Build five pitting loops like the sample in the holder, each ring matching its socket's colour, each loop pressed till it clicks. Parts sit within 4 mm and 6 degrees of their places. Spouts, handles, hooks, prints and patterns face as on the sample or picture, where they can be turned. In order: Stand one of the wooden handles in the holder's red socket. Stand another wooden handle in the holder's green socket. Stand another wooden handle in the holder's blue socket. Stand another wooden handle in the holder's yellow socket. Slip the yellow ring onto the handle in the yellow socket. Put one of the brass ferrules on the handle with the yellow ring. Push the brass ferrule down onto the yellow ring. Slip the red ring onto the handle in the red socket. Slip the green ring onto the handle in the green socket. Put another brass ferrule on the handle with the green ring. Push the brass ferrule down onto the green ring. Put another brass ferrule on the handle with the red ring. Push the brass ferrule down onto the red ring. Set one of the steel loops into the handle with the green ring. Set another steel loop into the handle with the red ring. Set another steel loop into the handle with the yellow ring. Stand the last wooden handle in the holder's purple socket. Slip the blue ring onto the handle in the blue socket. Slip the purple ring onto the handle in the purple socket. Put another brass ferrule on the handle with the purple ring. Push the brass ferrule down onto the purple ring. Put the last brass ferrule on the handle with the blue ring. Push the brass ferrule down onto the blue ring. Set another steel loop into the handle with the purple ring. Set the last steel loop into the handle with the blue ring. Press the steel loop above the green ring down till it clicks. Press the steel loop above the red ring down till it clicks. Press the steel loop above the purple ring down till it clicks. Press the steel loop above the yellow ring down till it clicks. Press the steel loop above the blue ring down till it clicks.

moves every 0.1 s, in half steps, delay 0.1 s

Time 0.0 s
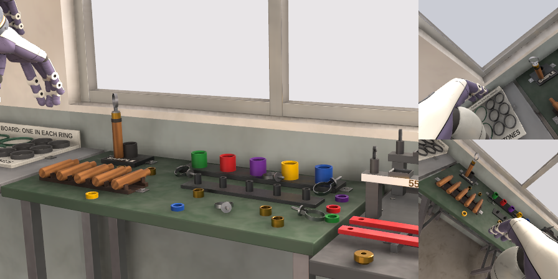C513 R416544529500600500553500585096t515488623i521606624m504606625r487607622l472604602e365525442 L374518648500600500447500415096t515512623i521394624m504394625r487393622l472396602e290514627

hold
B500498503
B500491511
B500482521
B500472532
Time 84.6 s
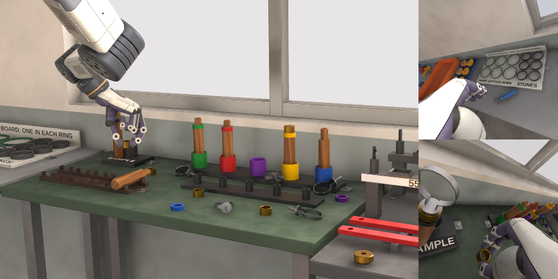C513 R447583639500600500598500521014t515533624i524564625m506560625r491540559l479540554e453523558 L344518615500600500523500403096t515512623i521394624m504394625r487393622l472396602e300514541

R599432494498486500500
R608448496498486500500
R614458496500486500500r499501499l500501498
R610470495500486500500e574464467
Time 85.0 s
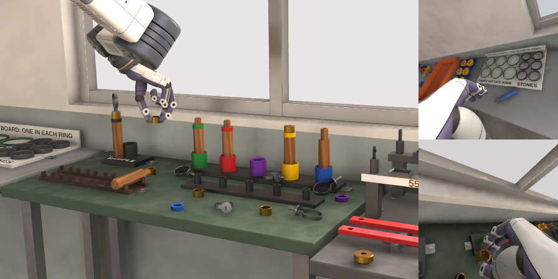C513 R467570637500600499595500530014t515533624i524564625m506560625r491540558l479541552e470518552 L344518615500600500523500403096t515512623i521394624m504394625r487393622l472396602e300514541

R602476495500488500500
R587486495500490500500r500501499
R563500497500492500500
R538508497
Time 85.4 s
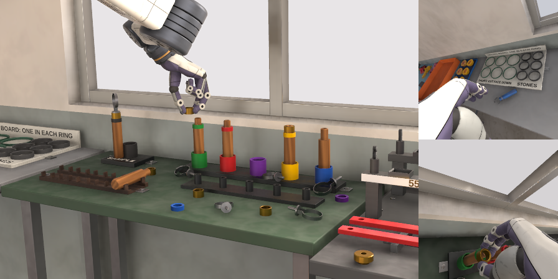C513 R486566636500600499593500538014t515533624i524564625m506560625r490542557l478542551e482512547 L344518615500600500523500403096t515512623i521394624m504394625r487393622l472396602e300514541

R516508498r500502499
R504502501502500500500
hold
hold
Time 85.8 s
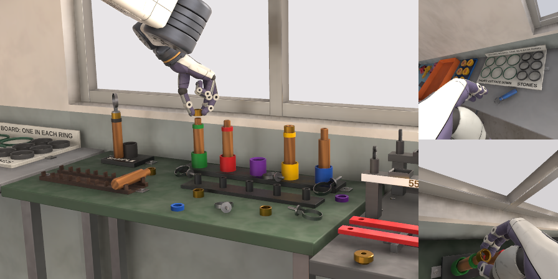C513 R490567636500600500592500539014t515533624i524564625m506560625r490543556l478542551e485511545 L344518616500600500523500403096t515512623i521394624m504394625r487393622l472396602e300514541

R500506498
R499512496
R499516496
R500516498t501513496i498492498m500495498
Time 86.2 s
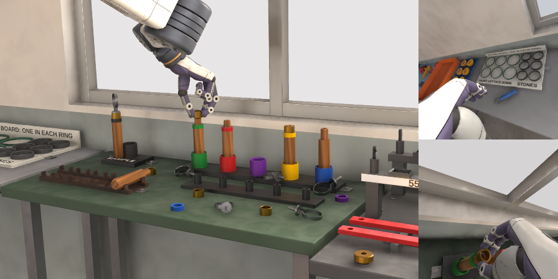C513 R490568636500600500592500539014t515533624i524564625m506560625r490543556l478542550e485511545 L344518615500600500523500403096t515512623i521394624m504394625r487393622l472396602e300514541

R500512498t500504499i499497499m500498499
R498510499498500500500t500499500i500501500m500501500
Rt500497500i500503500m500503500
Rt500496500i500504500m500505500
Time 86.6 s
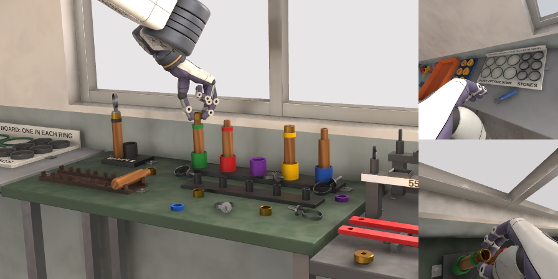C513 R489570636500600500592500539017t515531624i524566625m506561624r490543556l478542550e484512544 L344518615500600500523500403096t515512623i521394624m504394625r487393622l472396602e300514541

hold
Ri500501500m500504500r500499501l500500501
Rt500498500r500498504l500499503
Rm500502501r500499503l501497504
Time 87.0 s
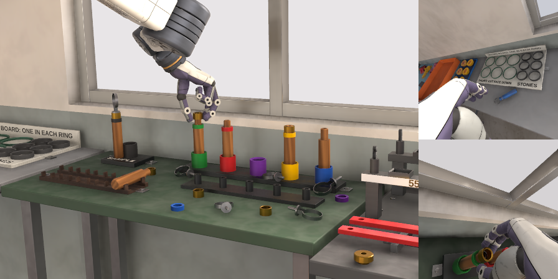C513 R489570636500600499592500539024t515528624i524569625m506566624r490543556l478542551e484512545 L344518615500600500523500403096t515512623i521394624m504394625r487393622l472396602e300514541

Rt500498501m500502501r500498506l500499504
Rr500499504l500499502
Rr500500504l500500502
R500496500r500500502
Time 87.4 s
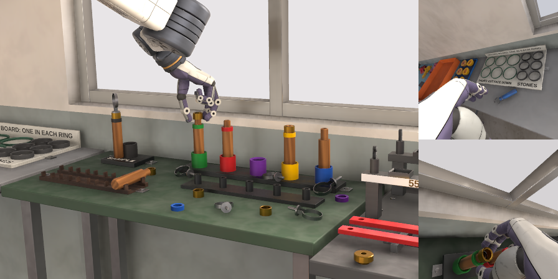C513 R489570636500600499592500539027t515526625i524568625m506568625r490541562l478540555e484512545 L344518616500600500523500403096t515512623i521394624m504394625r487393622l472396602e300514541

R500472500r500500502l500500502
R500450500t500506500i500496500m500495500r500499503l501500503
R500458502
Rt500506500i500496500m500495500
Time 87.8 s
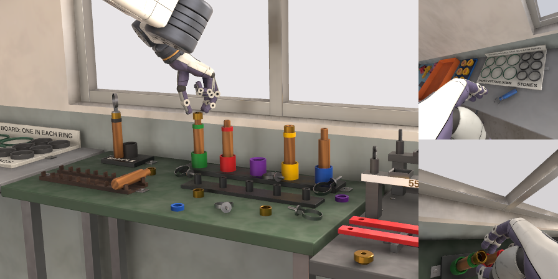C513 R489564636500600500592500539023t515528625i524566625m506566625r490540566l479539558e485511544 L344518616500600500523500403096t515512623i521394624m504394625r487393622l472396602e300514541

R499502504t500505500i500496500m500495500l500500501
R499508502t500505500i500496500m500495500
R500510502t500505500i500496500m500495500
R502508500i500495500m500496500
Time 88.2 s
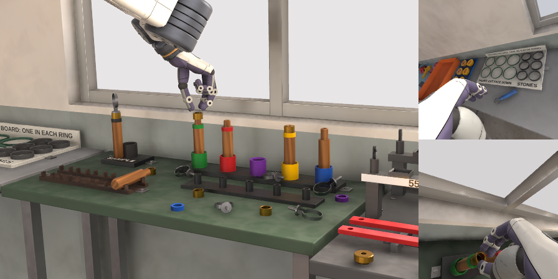C513 R489564636500600499592500539010t515535625i524561625m506560625r490540566l479539559e485510545 L344518616500600500523500403096t515512623i521394624m504394625r487393622l472396602e300514541

R500506500i500495500m500497500
Rt500505499i500499500m500498499r500500499
Rt500501500i500498500m500499500
hold
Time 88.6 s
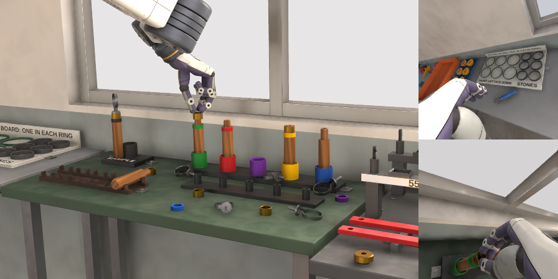C513 R489565636500600499592500539002t515539624i524557625m506556625r490540566l479539560e485511545 L344518615500600500523500403096t515512623i521394624m504394625r487393622l472396602e300514541

hold
R500506500t500499500
R500514500
R500526500
R500542498
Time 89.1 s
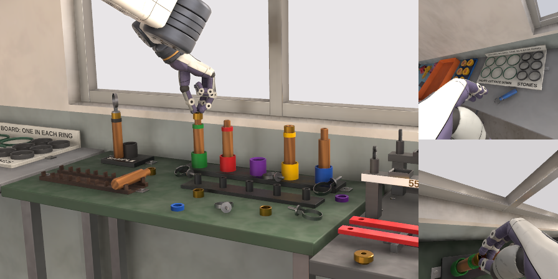C513 R489566636500600500592500539002t515538625i524555625m506555625r490540566l479539560e484511545 L344518615500600500523500403096t515512623i521394624m504394625r487393622l472396602e300514541

R498558499
R498566499i500502501m501502501
R500558498i500503501m501503501
Rm501504502
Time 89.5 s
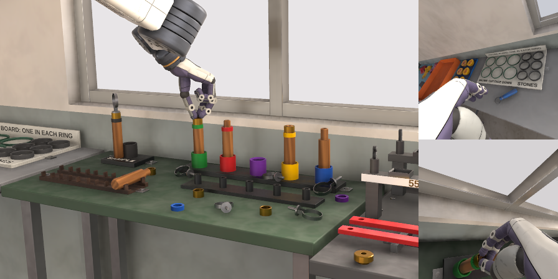C513 R490569637501600502592498539001t514537625i523553624m506553624r490540566l479539560e483513545 L343518614501600500523500403096t515512623i521394624m504394625r487393622l472396602e300514541

R497556497495498503500i501505502
Rt501500500i501505502m500505503
R499556496t502500500i501506502
Ri502506503
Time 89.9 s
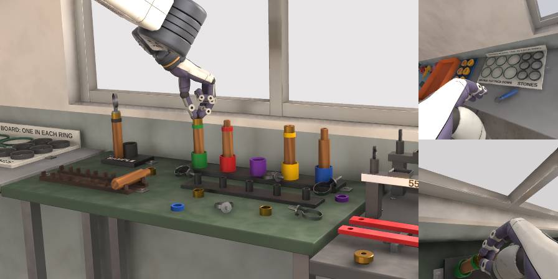C513 R489569637501600503592498539001t514538624i523553624m506554624r490540566l479539560e483513545 L343518614501600500523500403096t515512623i521394624m504394625r487393622l472396602e300514541

R499542496t502487500i502520502m500520503
R497514497492500502500t502481499i502527501m500526502e504494501
R496492499t502480499i502528501m500527502
R492474500t500493500i500521500m499519501
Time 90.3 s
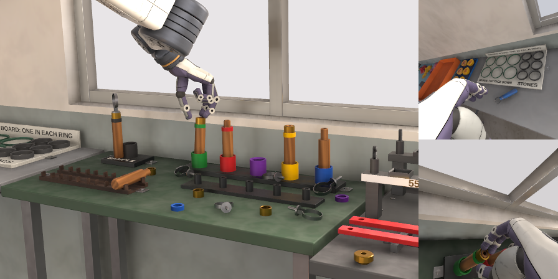C513 R489569636501600501592499539032t516524624i524572625m506572625r490540566l479539560e484512545 L344518615500600500523500403096t515512623i521394624m504394625r487393622l472396602e300514541

R468470496498498500500t499501501i499499500m499500500
R435492487500496500500i499490500m500491500
R412524485500494500500t499503500i500489500m501489499
R406552486500494500500i500494500
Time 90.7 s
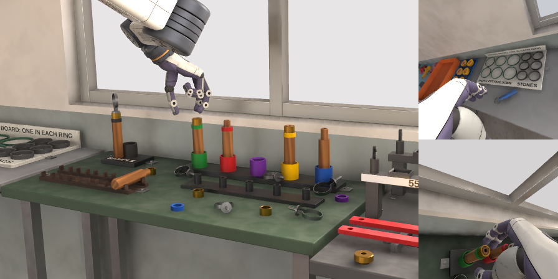C513 R481566635500600500591500541038t515522625i524575625m506576626r490540566l479539560e484512545 L344518615500600500523500403096t515512623i521394624m504394625r487393622l472396602e300514541

R413572491498494500500m500497500
R426586492498494500500e458536504
R446592491500494500500e460532504
R465590492e465530500
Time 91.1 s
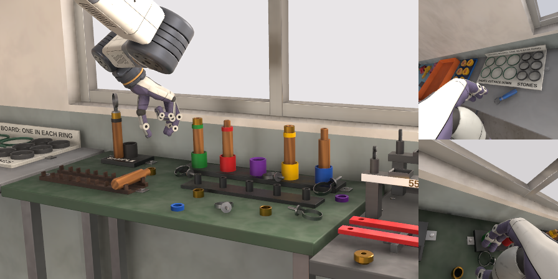C513 R464581633500600499590500545033t515523624i524571625m506571625r490540566l479539560e476519546 L344518616500600500523500403096t515512623i521394624m504394625r487393622l472396602e300514541

R480580495500496500500
R492564500
R498542500
R500520500
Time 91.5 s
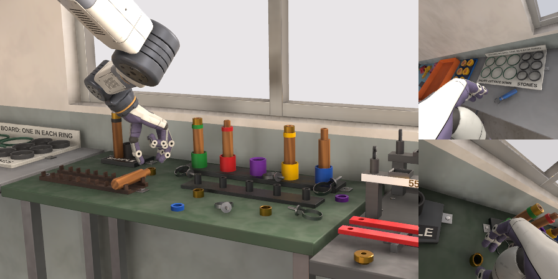C513 R461595632500600499588500547033t515523624i524571625m506571626r490540566l479539560e470525546 L344518616500600500523500403096t515512623i521394624m504394625r487393622l472396602e300514541

hold
hold
hold
hold
hold
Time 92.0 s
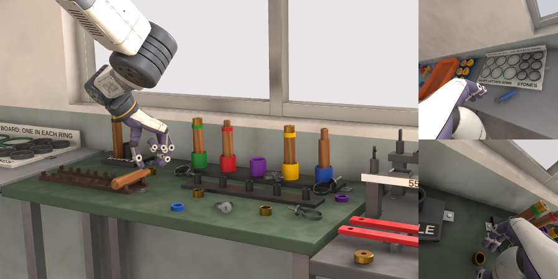C513 R460597632500600499588500547033t515523624i524571625m506571626r490540566l479539560e469525546 L344518615500600500523500403096t515512623i521394624m504394625r487393622l472396602e300514541

R500512502500498500500
R499520502t500504500i500495500m500495500
R499520502
R499514502i500494500m500494500
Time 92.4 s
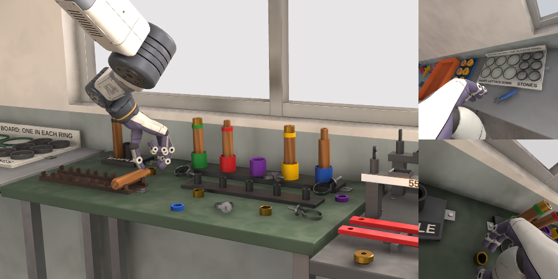C513 R461599632500600499588500547031t515524624i524570626m506570626r490540566l479539560e468526546 L344518615500600500523500403096t515512623i521394624m504394625r487393622l472396602e300514541

R500510502t500504500i500494500m500494500
Ri500494500m500494500
Rt500504500i500494500m500494500
Rt500499500i500494500m500497500
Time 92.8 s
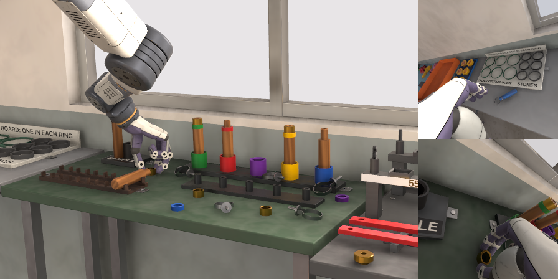C513 R460601633500600499588500547019t515528624i524562626m506562626r490540566l479539560e466527546 L344518616500600500523500403096t515512623i521394624m504394625r487393622l472396602e300514541

Rt500505499i499498499m500498499
Rt501513496i499496498m500495497r500501498l500500498
Rt502521494i498493497m500492496r500500497
R501490498t502520494i498491497m500491496l501500497
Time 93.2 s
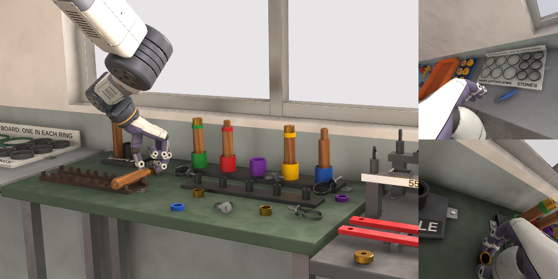C513 R460601633500600499588500547016t515529624i524560626m506560626r490540565l479539559e467527546 L344518615500600500523500403096t515512623i521394624m504394625r487393622l472396602e300514541

R503470495t502520494i498490497m499490496r500500497
R511448485r500500497l501501498
R520432472l500500498
R531424459i498489496r500500497l500500498
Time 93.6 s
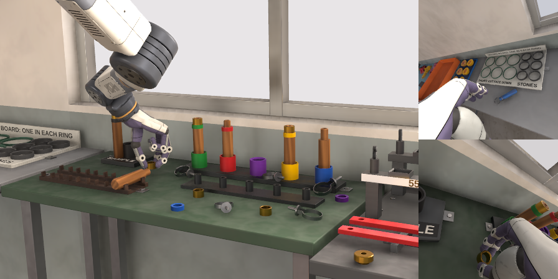C513 R461595632500600500588500547015t515530624i524560626m506560625r491540561l479540556e470525545 L344518616500600500523500403096t515512623i521394624m504394625r487393622l472396602e300514541

R539418451e579458462
R549416449t501519494r499501497l500501498
R561420454
R572428468
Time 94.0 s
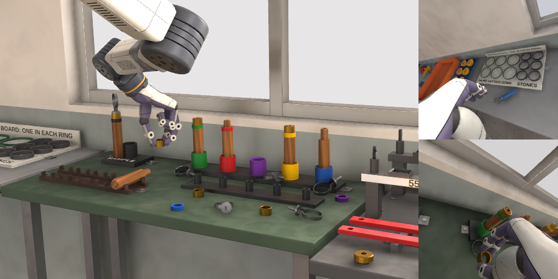C513 R469579623501600500588499547015t515530624i523560626m505560625r490540559l479540554e485518538 L344518615500600500523500403096t515512623i521394624m504394625r487393622l472396602e300514541

R587440486r500501499l500501498
R596454505
R602468522
R596482530r500501499
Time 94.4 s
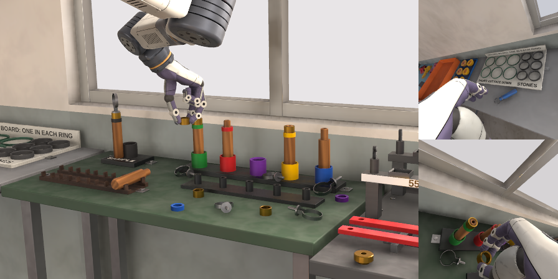C513 R485567619500600500588500547015t515530624i523560626m505560625r490541557l478541551e496507531 L344518615500600500523500403096t515512623i521394624m504394625r487393622l472396602e300514541

R588490530
R572500523e502488508
R549512517e498496507
R529516509
